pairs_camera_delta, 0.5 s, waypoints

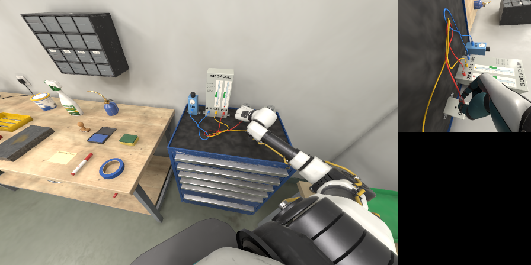R 260 -83 777, 40 1 92, -85 -37 38, 2, tips 14 35 124, 17 58 126, 6 45 63, -10 43 56, -22 42 51. Base. Camera 574, 0 -72 -70

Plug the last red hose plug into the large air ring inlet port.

position x=+25 y=-10 z=+18 rotation rx=-0.6 ry=-11.3 rz=-10.9 grip=-1 thumb thumb_x=+2 thumb_y=+10 thumb_z=-3 index index_x=+0 index_y=-11 index_z=-4 middle middle_x=+1 middle_y=-1 middle_z=+0 ring ring_x=+0 ring_y=+0 ring_z=+0 little little_x=+1 little_y=+0 little_z=+0 | base forward=+0 left=+0 turn_left=+0.0
